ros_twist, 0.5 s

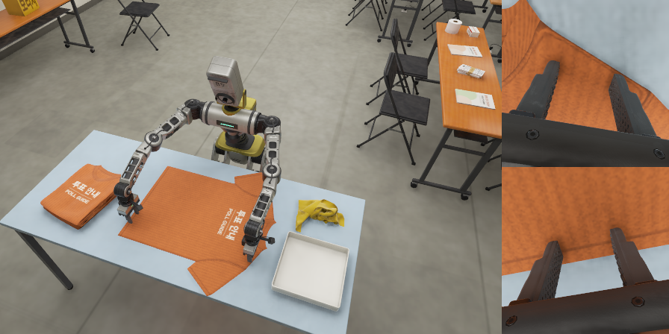R 617 -315 18, 0 0 -100, 100 0 0, 49. L 620 314 18, 0 0 -100, 100 0 0, 51. Base. Camera 1376 559 1430, -66 -22 -72, -33 94 1

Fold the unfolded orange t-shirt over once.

right_twist: {linear: {x: -0.001, y: 0.000, z: -0.006}, angular: {x: 0.00, y: 0.00, z: 0.00}}
right_gripper: {position: 0.049}
left_twist: {linear: {x: 0.000, y: 0.000, z: -0.006}, angular: {x: 0.00, y: 0.00, z: 0.00}}
left_gripper: {position: 0.051}
cmd_vel: {linear: {x: 0.000, y: 0.000}, angular: {z: 0.000}}
